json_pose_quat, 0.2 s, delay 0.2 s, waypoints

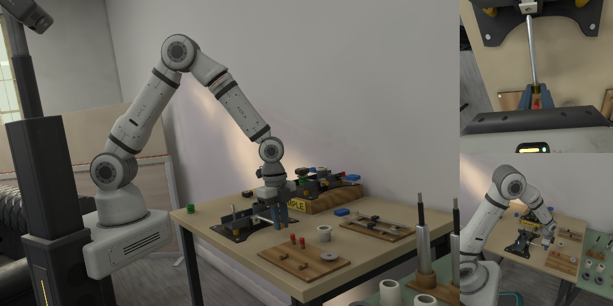R 302 -415 52, 0 0 -100, 92 -39 0, 17. Base. Camera -552 -961 417, 77 63 -13, 61 -78 -14
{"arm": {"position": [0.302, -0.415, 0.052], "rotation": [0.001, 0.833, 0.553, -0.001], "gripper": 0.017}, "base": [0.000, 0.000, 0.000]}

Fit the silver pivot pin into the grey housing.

{"arm": {"position": [0.304, -0.412, 0.039], "rotation": [0.001, 0.832, 0.555, 0.000], "gripper": 0.000}}
